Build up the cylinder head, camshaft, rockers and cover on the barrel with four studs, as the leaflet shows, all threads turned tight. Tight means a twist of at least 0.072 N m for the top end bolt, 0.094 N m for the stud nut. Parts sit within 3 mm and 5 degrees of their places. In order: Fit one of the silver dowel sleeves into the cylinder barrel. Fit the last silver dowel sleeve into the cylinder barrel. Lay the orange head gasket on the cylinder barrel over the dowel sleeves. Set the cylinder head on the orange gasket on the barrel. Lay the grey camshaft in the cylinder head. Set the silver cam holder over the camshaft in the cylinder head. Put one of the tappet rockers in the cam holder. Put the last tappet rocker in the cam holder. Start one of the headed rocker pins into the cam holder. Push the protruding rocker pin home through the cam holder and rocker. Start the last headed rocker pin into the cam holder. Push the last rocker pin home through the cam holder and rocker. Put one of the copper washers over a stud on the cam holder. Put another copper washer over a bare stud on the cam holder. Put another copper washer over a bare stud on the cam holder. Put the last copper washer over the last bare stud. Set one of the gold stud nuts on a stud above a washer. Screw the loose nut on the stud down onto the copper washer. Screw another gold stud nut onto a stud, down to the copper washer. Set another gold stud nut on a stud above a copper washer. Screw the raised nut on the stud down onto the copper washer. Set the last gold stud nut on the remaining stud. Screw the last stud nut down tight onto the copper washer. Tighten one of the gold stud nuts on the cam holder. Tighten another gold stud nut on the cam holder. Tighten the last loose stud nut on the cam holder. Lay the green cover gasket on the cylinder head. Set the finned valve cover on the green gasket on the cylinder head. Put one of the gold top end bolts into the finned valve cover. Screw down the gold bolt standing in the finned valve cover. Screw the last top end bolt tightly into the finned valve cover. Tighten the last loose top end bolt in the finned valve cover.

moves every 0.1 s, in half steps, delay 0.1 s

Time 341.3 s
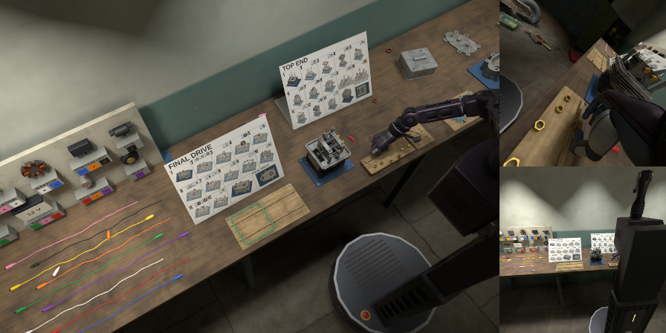C562 R619841447500600500409500459010t514523591i514555591m506536562r492533555l482533550e694763446

R499514498e491502500
R499510498
hold
Rt500501500
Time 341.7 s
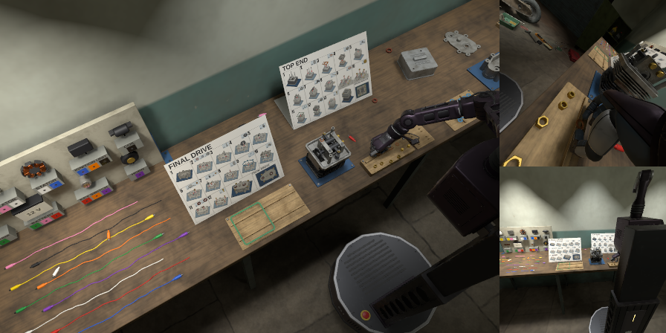C562 R619844447500600500409500459010t514523591i515555591m506536562r492533555l482533550e693764446

hold
Rt500503500i500498501
Rt500505500i500496501
R500500496
Ri500495500
Ri500495500
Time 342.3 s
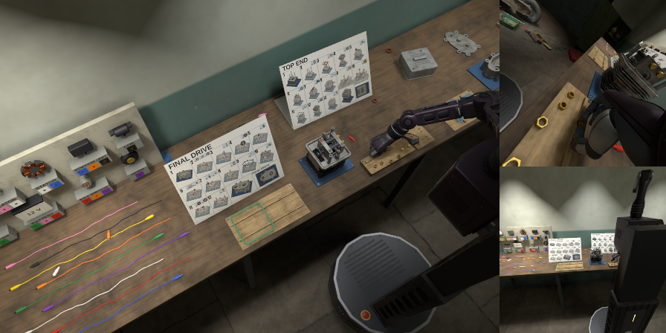C562 R619844446500600500409500459005t514527591i515552592m506536562r492533555l482533550e693764446

Rt500497500i500499500
Rt501501498i501498498m500500499r500501499l500500499
Rt501503498i501497498m500500497r500500497l500500498
Rt501504498i501495498
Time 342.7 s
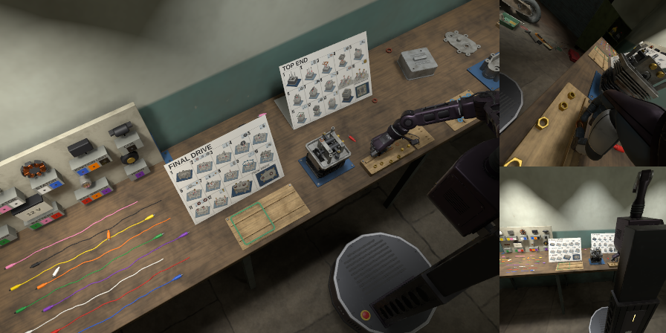C562 R619844446500600500409500459005t514526591i515550591m506536562r492533555l482533550e693764446

Rm500500497l501500498
Rm500500497r500500498l501500498
Rr500500498
Rm500500497r500500498l500500498
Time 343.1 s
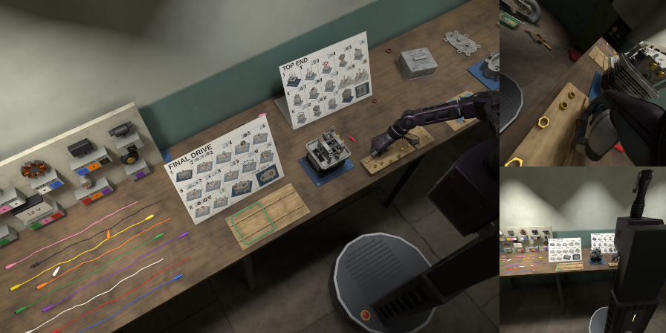C562 R619844446500600500409500459004t515526590i516549591m506536558r492533552l483533547e693764446

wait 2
Rm500501499r500501498l500501499
hold
R497486499
R493468499
